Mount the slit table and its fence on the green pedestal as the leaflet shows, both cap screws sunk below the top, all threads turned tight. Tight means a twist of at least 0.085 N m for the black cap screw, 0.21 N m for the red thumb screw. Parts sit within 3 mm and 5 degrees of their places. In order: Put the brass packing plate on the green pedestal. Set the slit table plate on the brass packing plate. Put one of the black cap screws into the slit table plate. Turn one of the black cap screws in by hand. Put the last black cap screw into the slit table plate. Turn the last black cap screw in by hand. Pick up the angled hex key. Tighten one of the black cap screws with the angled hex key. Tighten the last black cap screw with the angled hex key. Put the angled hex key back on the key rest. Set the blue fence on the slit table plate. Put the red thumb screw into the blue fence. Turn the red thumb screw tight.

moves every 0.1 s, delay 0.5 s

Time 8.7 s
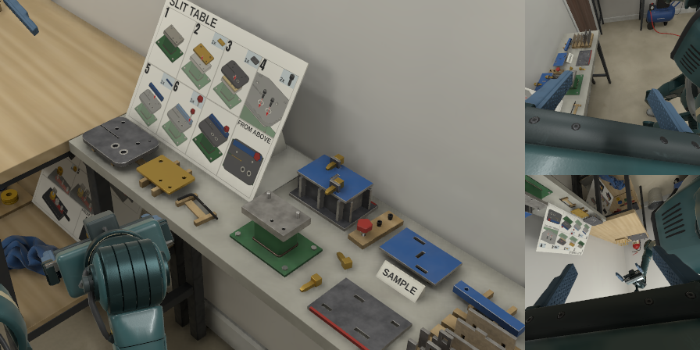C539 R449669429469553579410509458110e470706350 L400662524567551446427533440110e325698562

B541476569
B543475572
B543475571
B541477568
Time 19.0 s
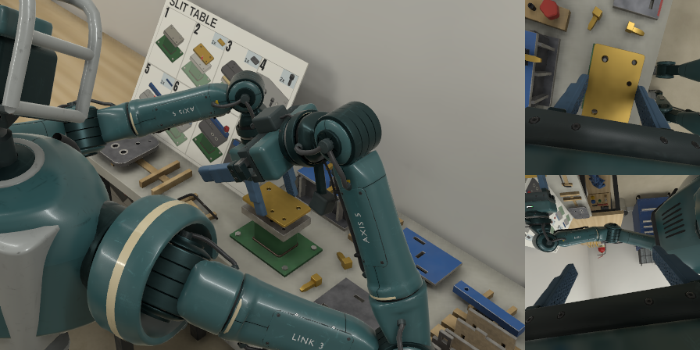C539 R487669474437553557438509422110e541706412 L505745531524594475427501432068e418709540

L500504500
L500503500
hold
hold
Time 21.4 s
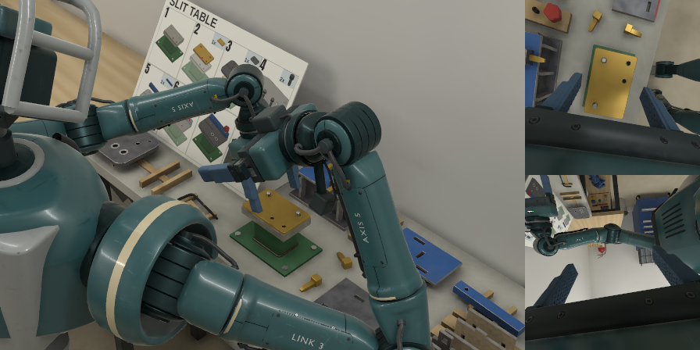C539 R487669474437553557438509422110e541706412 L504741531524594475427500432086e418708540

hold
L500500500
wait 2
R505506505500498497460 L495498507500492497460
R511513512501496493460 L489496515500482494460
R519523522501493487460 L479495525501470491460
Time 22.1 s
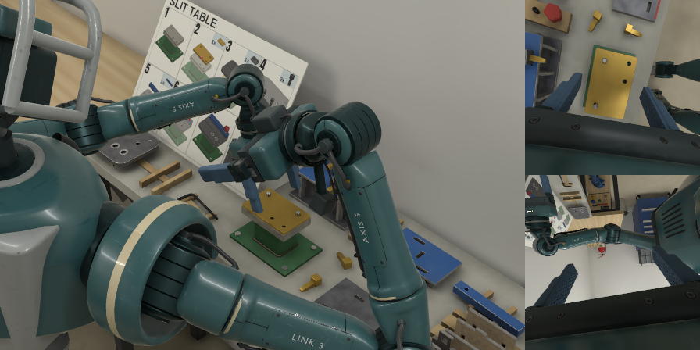C539 R487669474437553557438509422110e541706412 L504741531524594474427500432086e418708540

R527531530502490482460 L472494532501461487460e447531514
R531536535502488479460e503495509 L464495537499457482460e437538507
R533538537501487478460e504491508 L458498539497457478465e430540499
R535539537501486478460e505488510 L453500538496460474500e425540489
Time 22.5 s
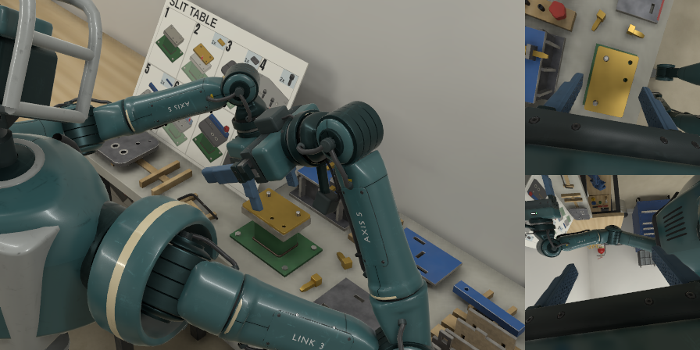C539 R490672476438556555440513421099e541707413 L502740534531593478436503423073e413711543

R535539537500485479460e505488515 L451502535494465472500e423539477
R536539538499484479468e504491522 L449504532491471470500
R536538537499484480500e502493527 L450505528490476469500
R536539538499482480500e502490527 L449507527487480469500
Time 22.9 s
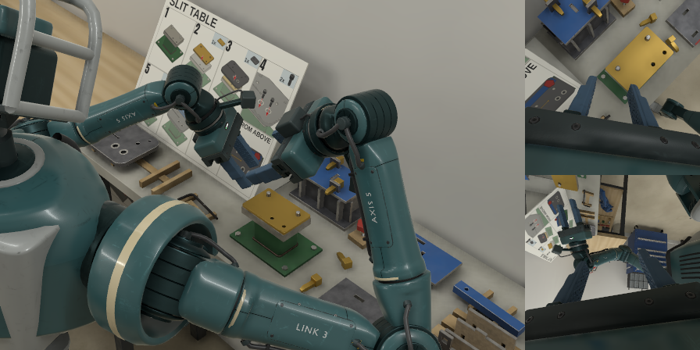C539 R502687490447571547461528412063e542705418 L488738549559581505493511401037e387725547

R536538537498482481500e500492530 L449508525484484469500
R536538537497482482500e499490532 L447509525481487468500
R535538537496481483500e496492536 L446509525479488468500
R533534534496483485500e494493536 L451507524479489472500
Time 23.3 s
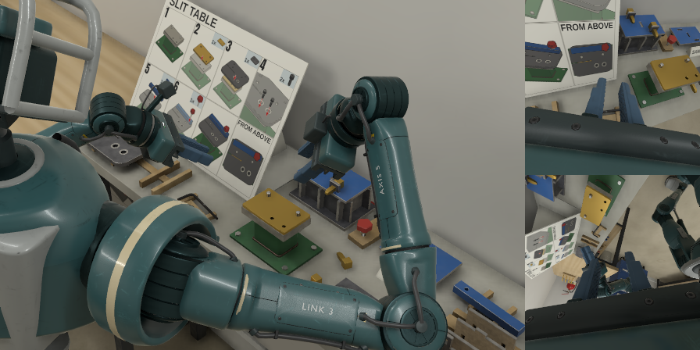C539 R517703505460585534492534406027e543702427 L467739562580553528538491408020e355740534

R530531531496484486500e491498535 L457506523479490476500
R529530530495484487500e489497536 L456506525478488477500e467440526
R530533532494483487500 L447506531475484475500e476456511
R530533532494483488500 L444505531472482473500
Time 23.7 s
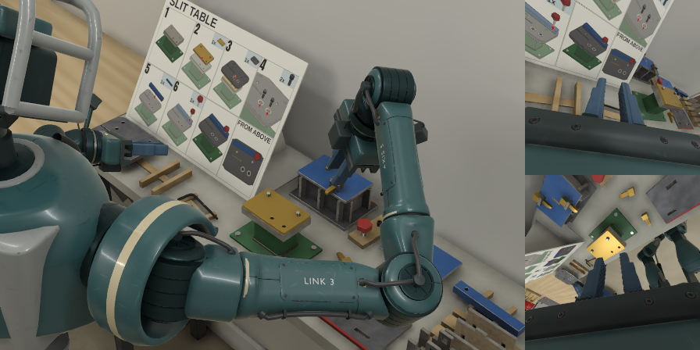C539 R532720520475595521526527408022e543698440 L445743572591522535542449425020e329737519

R527534528495485490500 L441503535471477472500
R520537521496489492500 L447502533474475475500
R513542513497493494500 L459502527480477481500
R507540508499496497500 L474500518487484488500
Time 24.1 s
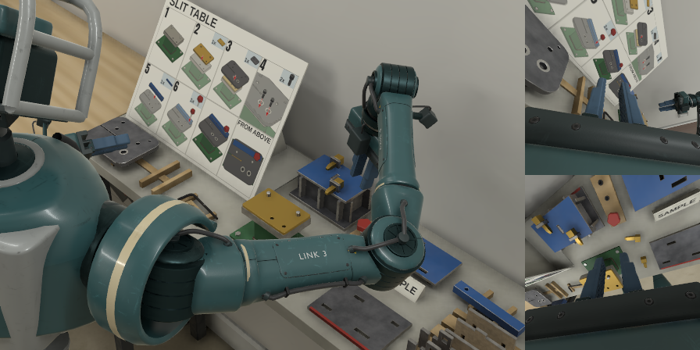C539 R544733532489599508552513416022e538696456 L425745583588504548529416454020e314716526

R503531504 L488500508494492494500
R501520501 L497500502
R500509500
hold
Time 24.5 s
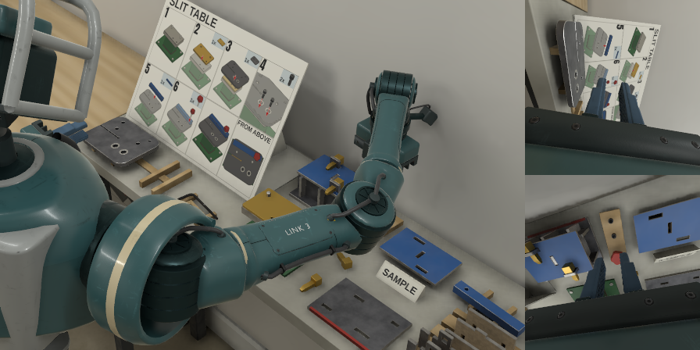C539 R553749541499600500567500426022e530696470 L404747596568500573504400495020e309711522

hold
hold
R501504499 L505506497499500502500
R502509498 L511514495497501503500
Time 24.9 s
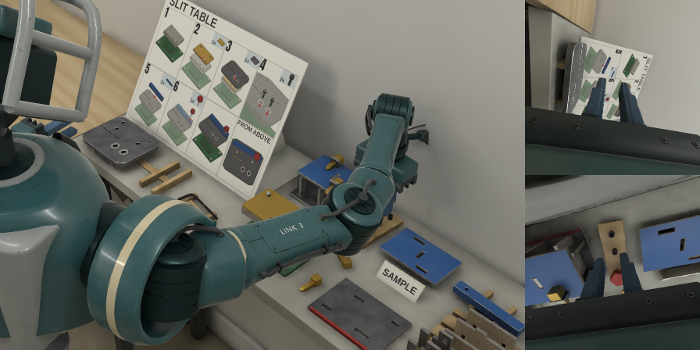C539 R554758542500600500568500427022e528699472 L401747598562500578499400501020e309712521

R501517498 L517524492494501505500
R500521500 L520530491493500506500
R500516500 L518529494495500505500
L514526498496500503500
L508518501
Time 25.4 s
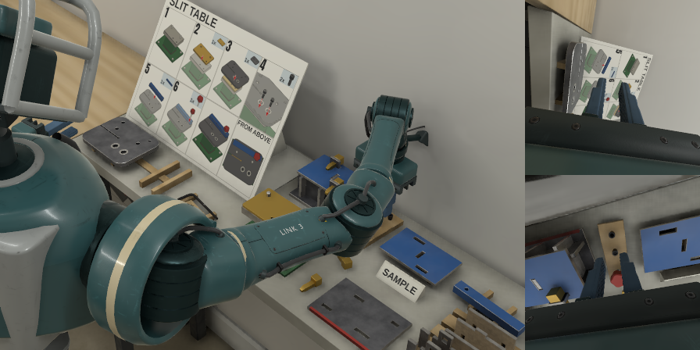C539 R554760542500600500568500427022e528700472 L402748597563502578501400502020e310714521

L504512502
hold
L500502501
hold
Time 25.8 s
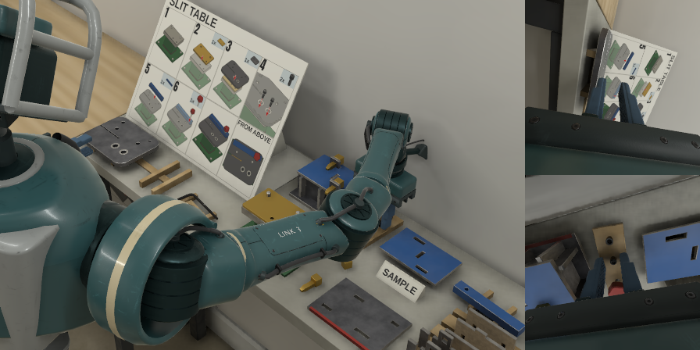C539 R554766541500600500568500427022e527702472 L410760594563512577508401509020e315723520

hold
hold
hold
R500500500500500500485
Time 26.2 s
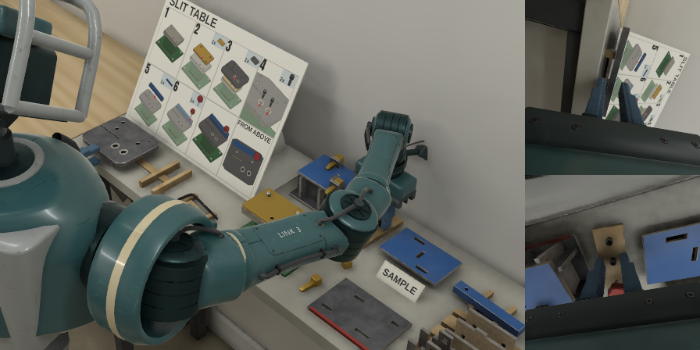C539 R554766541500600500568500427022e527702472 L411764595562514577508401511020e317726519

hold
hold
hold
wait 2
R500498500500500500497
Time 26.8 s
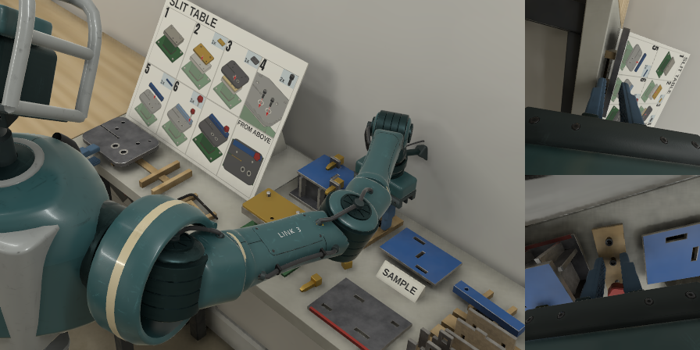C539 R554766541500600500568500427014e527702472 L411764595562514577509401511020e317726519

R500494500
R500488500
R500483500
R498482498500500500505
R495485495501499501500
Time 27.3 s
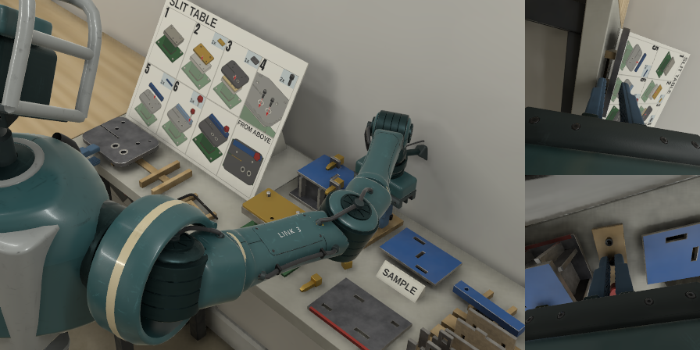C539 R554766541500600500568500427008e527702472 L411764595562514577509401511020e317725519

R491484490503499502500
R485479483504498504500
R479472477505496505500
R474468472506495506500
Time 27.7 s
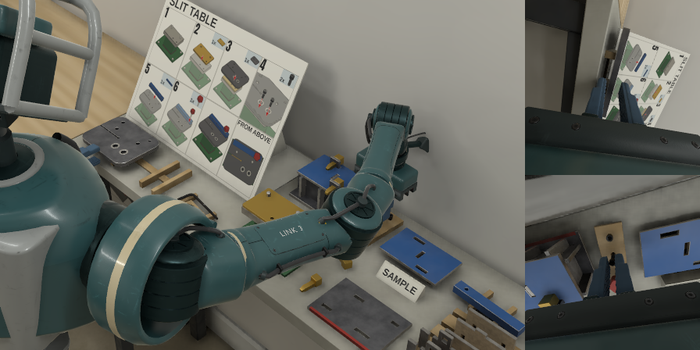C539 R554760541500600500568500427010e529700471 L411764595562514577509401511020e317725519

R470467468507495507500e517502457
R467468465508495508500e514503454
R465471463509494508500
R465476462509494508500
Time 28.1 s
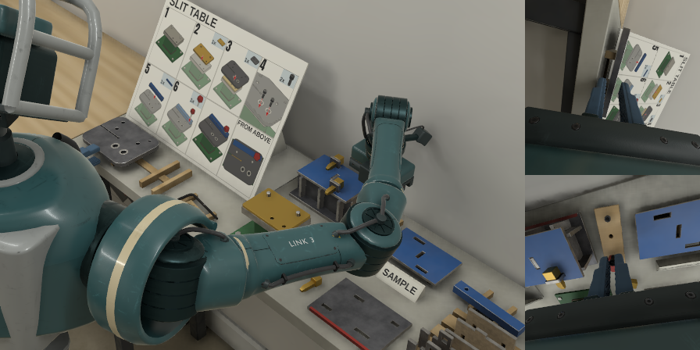C539 R548751535496600506570507429009e536701458 L411764595562514577509401511020e317725519

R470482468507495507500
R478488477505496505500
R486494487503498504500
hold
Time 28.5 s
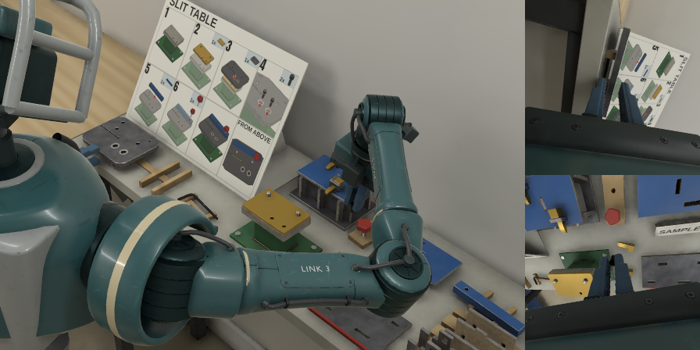C539 R534737521486597518574522436009e542701439 L411764595562514577509401511020e317726519

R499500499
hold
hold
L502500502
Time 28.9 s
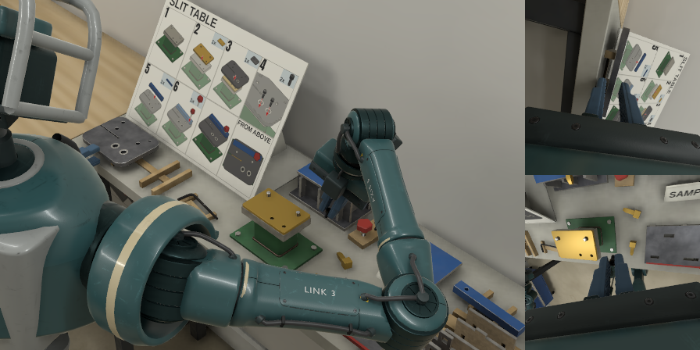C539 R524732511478594525575533443009e544700426 L411764595562514577509401511020e317726519

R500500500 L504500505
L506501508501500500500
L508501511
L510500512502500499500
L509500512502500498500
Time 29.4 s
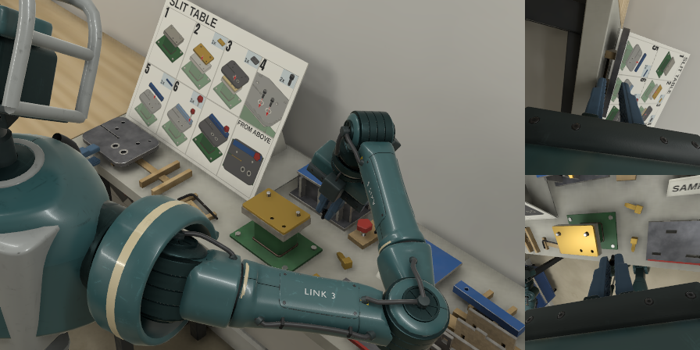C539 R524731510477594525575533443009e544700425 L411764595562514577509401511020e317726520

L507500509502500498500
L505500507502500499500
L503501503
L501501501
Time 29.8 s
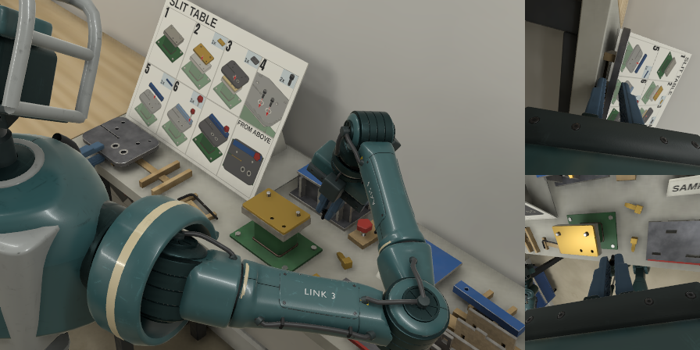C539 R524731510477594525575533443009e544700425 L414764599562513577508401510020e321729521

hold
hold
L500501501502500498480
L500501501503500496500
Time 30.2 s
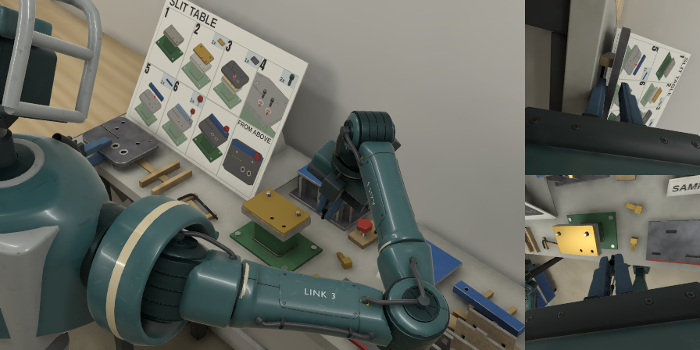C539 R524731510477594525575533443009e544700425 L417764602563509577506400506020e324732521

L500501501504500495500
L500500500504500496500
L500501500502500498500
L500500500
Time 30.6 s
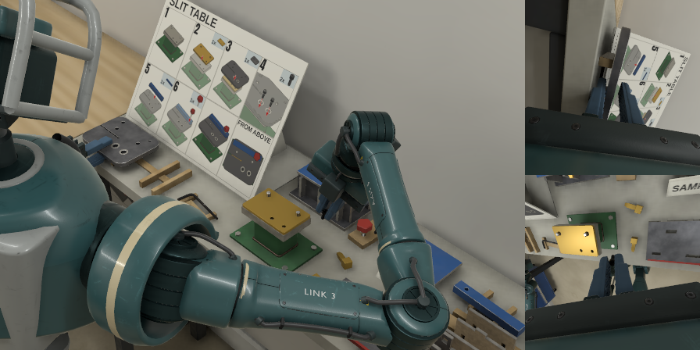C539 R524731510477594525575533443009e544700425 L417765602563508577506400506015e325732521

L500498500
L500496500
L500492500
L500488500
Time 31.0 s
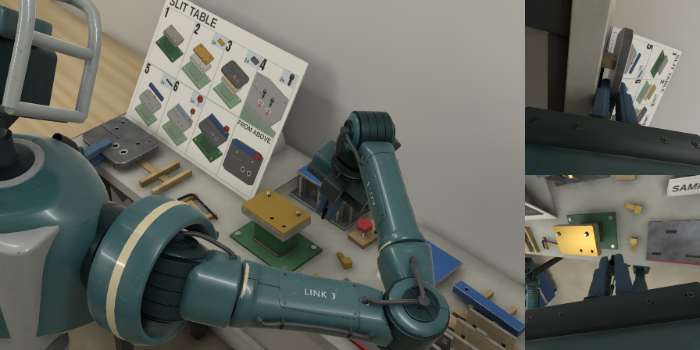C539 R524731510477594525575533443009e544700425 L417765602564500577500400500010e326734521

L500485500
L500483500
L501485500
L501486500
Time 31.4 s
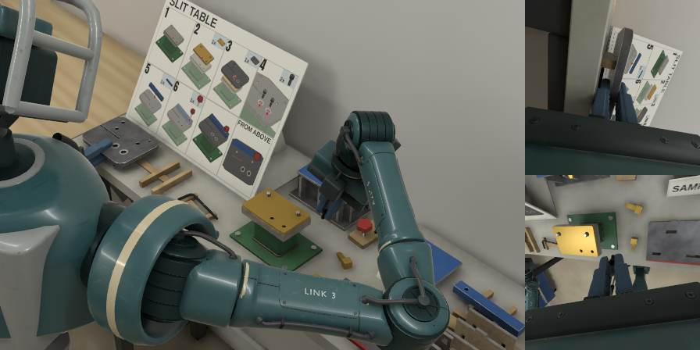C539 R524732510477594524575533443009e544700425 L417765602564502577501400501010e326734520

hold
L500492500503500497500
hold
L501495499
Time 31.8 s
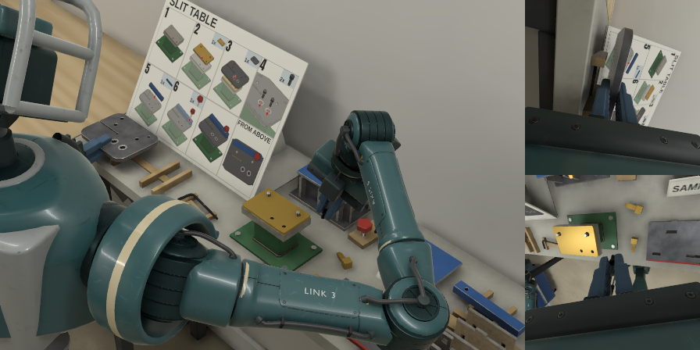C539 R524731510477594525575533443009e544700425 L417761602564503577502400502010e324732520

hold
hold
L501495499503499498500
L501494498
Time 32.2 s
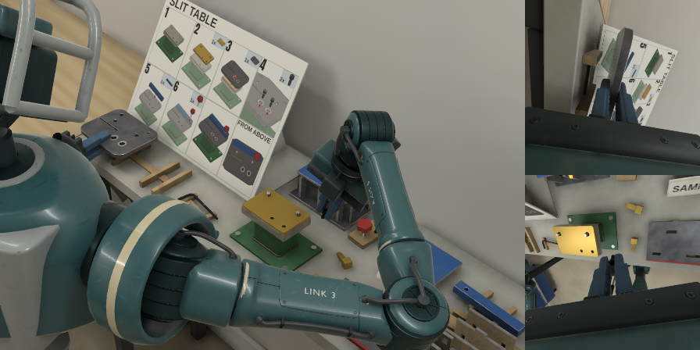C539 R524732510477594525575533443009e544700425 L417759603564501577500400501010e324732520

L501494498502500498500
hold
hold
hold
L503493497
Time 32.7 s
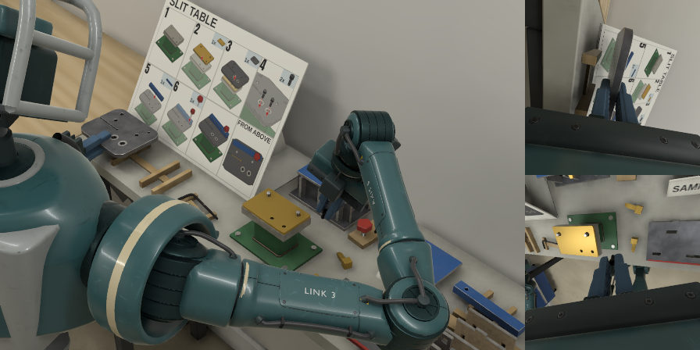C539 R524732510477594524575533443009e544700425 L417759603563500578500400500010e324733520

L506489494
L511484489
L515481486
L520475481501500499500
L524471478
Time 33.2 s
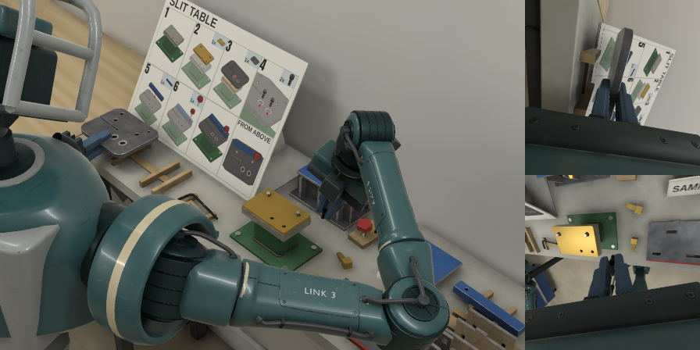C539 R524732510477594524575533443009e544700425 L417759602563501577500400501010e324732520

L528469475501501500500e504495513
L530469473e508496514
L530471473501502499500e513502511
L531472472501502499500e518509507
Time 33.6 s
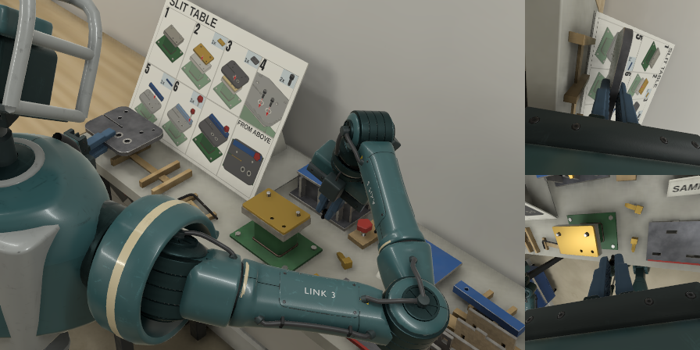C539 R524732510477594524575533443009e544700425 L422754598563501578500400501010e324733519

R500500499501500500500 L531475472e523513506
L532476471502501499500e528515505
L533478470501501499500e532518503
L533480470501501499500e536518501
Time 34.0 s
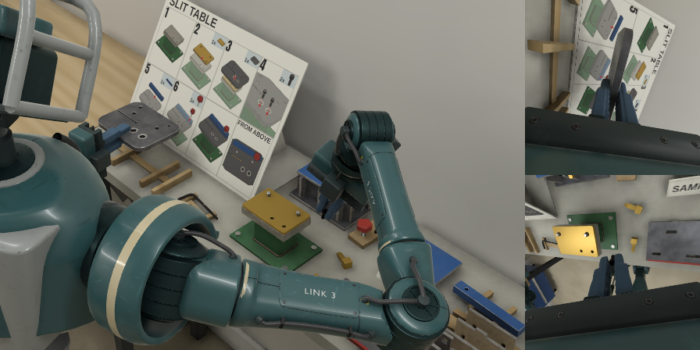C539 R524731511477594524575533443009e544700425 L433743588563504578503400503010e327732525

L533483470501501499500e538519498
L533486470501501499500e541518495
L534490468500501499500e543517492
L534491468500501499500e544515490
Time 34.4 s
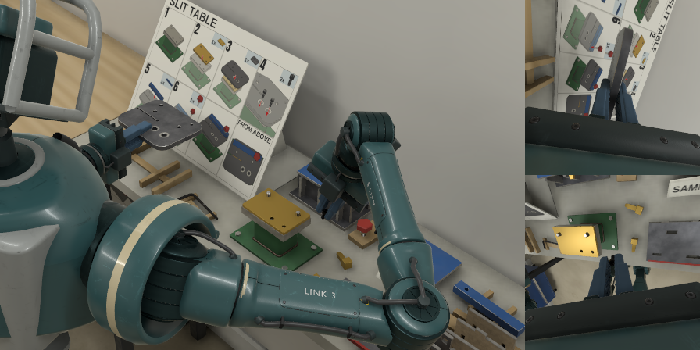C539 R524732510477594525575534443009e544700425 L446734576563506577505400504010e338737528

L534495469500501499500
L534497470501501500500
L534501469501501500500
L534503468500501499500
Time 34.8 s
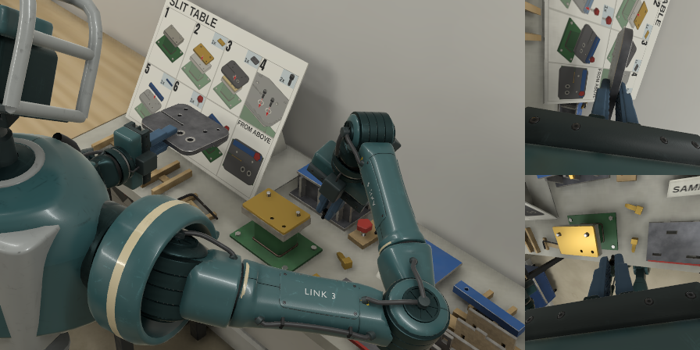C539 R524732510477594525575534443009e544700425 L460729564563509577506400506010e355745526

L533506469500501499500
L533508469500501500500e534502483
L531510471e531500484
L529510473501501499500e528500484
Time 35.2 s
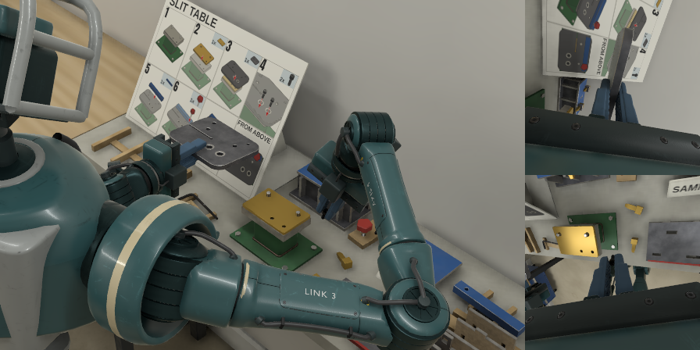C539 R524732510477594525575534443009e544700425 L474728551563512577509401508010e373750520

L524510477501501499500e523499485
L519508481e518498487
L513505487501500499500e513498491
L508503491
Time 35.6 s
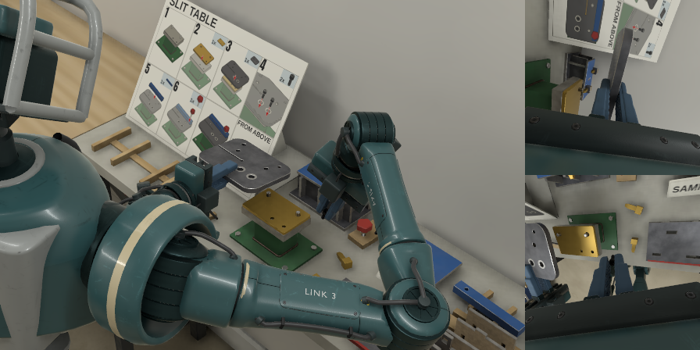C539 R524732510477594525575534443009e544700425 L489733538563515576511401510010e387752512

L503499495
hold
hold
hold
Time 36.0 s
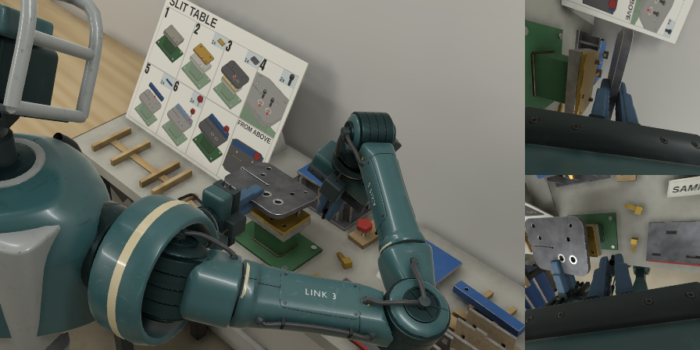C539 R524732510477594525575534443009e544700425 L498738529563516576512401511010e395752507

hold
L500497500
L500498500502500499500
L499500500502499499500
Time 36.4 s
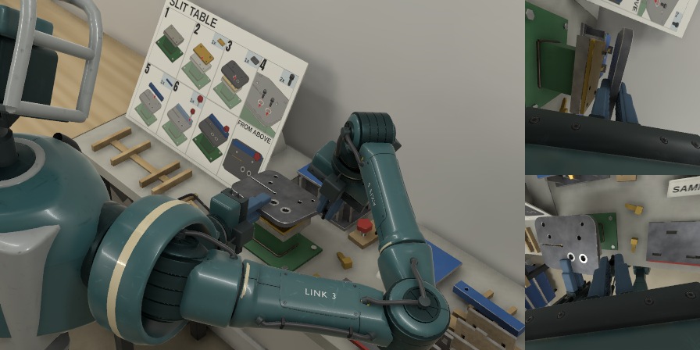C539 R524732510477594525575534443009e544700425 L500739527563517576512401511010e396752506

L498502500502499499500
L499503500
L499503500502500499500
L499502499
L499503499
L499503500
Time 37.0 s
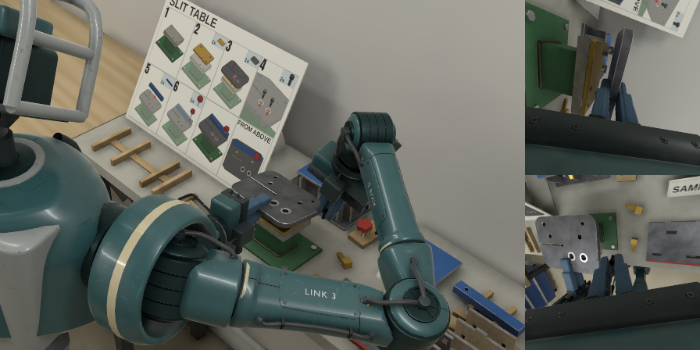C539 R524732510477594525575534443009e544700425 L500740528563517576513401511010e396752506

L499501500
hold
L500498500
hold
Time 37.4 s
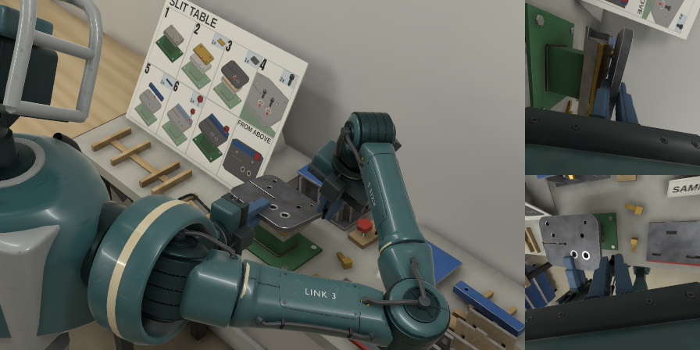C539 R524732510477594525575534443009e544700425 L500742527562517576513402511010e395752505

hold
hold
hold
hold
L500499501500499501510
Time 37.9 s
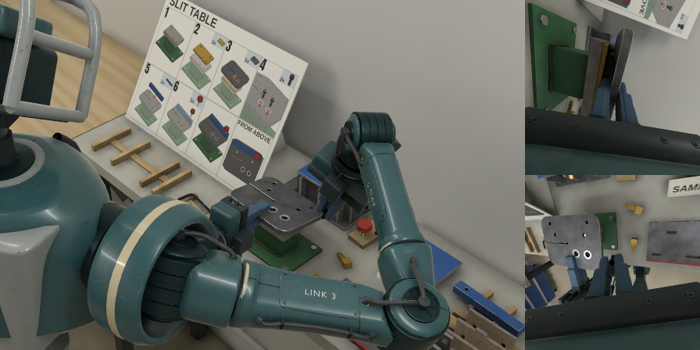C539 R524732510477594525575534443009e544700425 L500743527563516576513401511010e395752505

L500498500500499501504
L498499498
L496500495
L494499493
L493499492
L495501495502500498500
L497503497505500495500
L498505498506500494500
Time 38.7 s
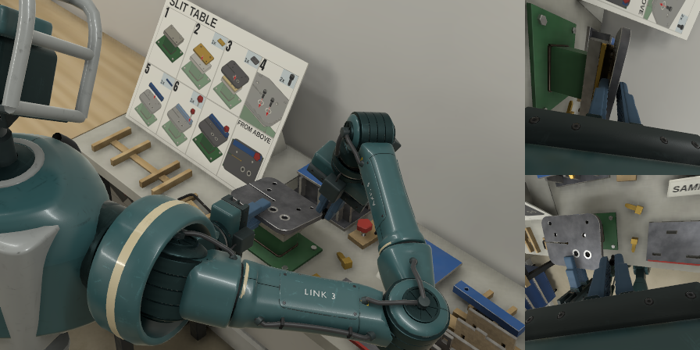C539 R524732510477594525575534443009e544700425 L500743527562517577513402511014e395752505

L499505499506500494500
L499505499506500495500
L499504498505499495500
L496502495503500497500
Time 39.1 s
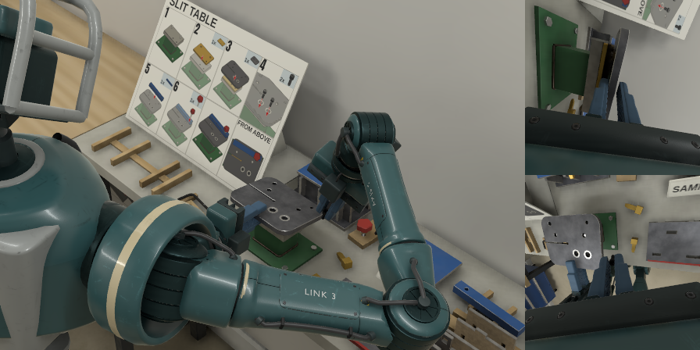C539 R524732510477594525575534443009e544700425 L498743525562514577511401509014e393753504

L492502490501500499500
L488502486
R499500501500499499500 L486501483500501501500
R494502504499493497500 L488498491499506503500
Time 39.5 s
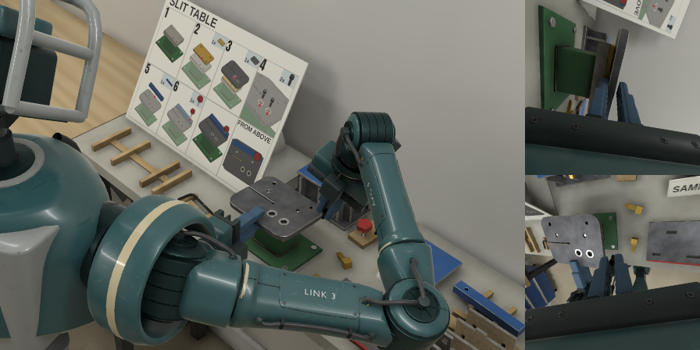C539 R524732510477594525575534443009e544700425 L497745525563502578503400501014e391753505

R486505510498485493500 L490495502498512505500
R476509518497474487500 L489492511497520509500e467492539
R466511524495464483500 L485489515496526513500e459482556
R461512528494459483500e487498561 L481488518496527516500e459470565
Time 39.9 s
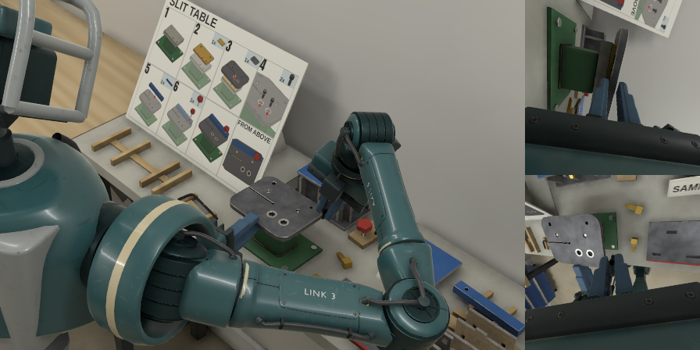C539 R524732510477594525575534443009e544700425 L494746520563500578501400499014e388755503

R462511527493459484500e486484559 L478490521496525518500e464459566
R472508520493468488500e488478544 L476495527495517521500e473452561
R482505513495478493500e490485529 L474499534493509525500
R491503506498489497500 L473507541489497532500
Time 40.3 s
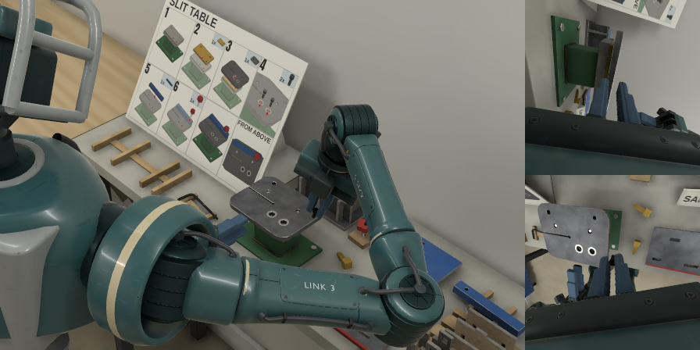C539 R517734516484597516592521466009e542702440 L489744521578509562511401501014e374751517

L472513545484487537500
L471517543479481541500
L472515539475478542500
L475512532475480540500
